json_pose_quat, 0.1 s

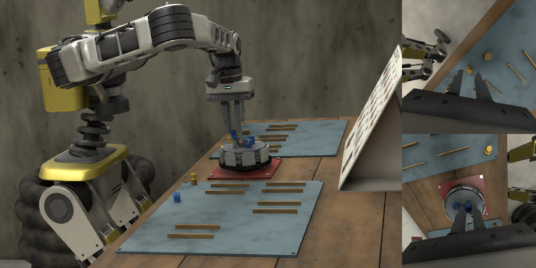R 363 -12 110, 0 0 -100, -100 -1 0, 16. L 279 321 62, 0 0 -100, 86 51 0, 28. Base. Camera 801 -1585 471, -31 93 -22, 95 29 -10
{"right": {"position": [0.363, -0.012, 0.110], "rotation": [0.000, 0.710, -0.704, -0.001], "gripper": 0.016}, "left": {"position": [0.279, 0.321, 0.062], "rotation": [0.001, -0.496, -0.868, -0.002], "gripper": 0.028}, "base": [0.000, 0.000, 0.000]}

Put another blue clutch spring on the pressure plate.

{"right": {"position": [0.363, -0.012, 0.105], "gripper": 0.011}}
